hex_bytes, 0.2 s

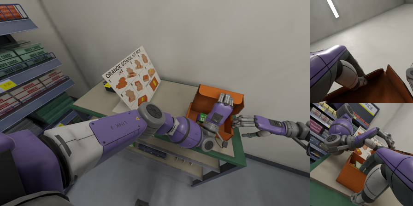R 407 447 247, -49 84 23, -77 -54 35, 60, tips 15 9 124, 21 85 125, 4 85 125, -12 85 122. L 333 325 339, 57 -9 82, 3 100 8, 0, tips 15 -40 124, 18 -52 125, 3 -54 126, -13 -53 123. Base. Head 20 46. Camera 1392, 0 72 69, 100 0 0

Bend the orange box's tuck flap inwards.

80080080080080080068A8008008008008008008008008008008008008007EB7D47667CA7EEFFF7E88AF86B7F57A38347F37C88207F87D7819800800800800800
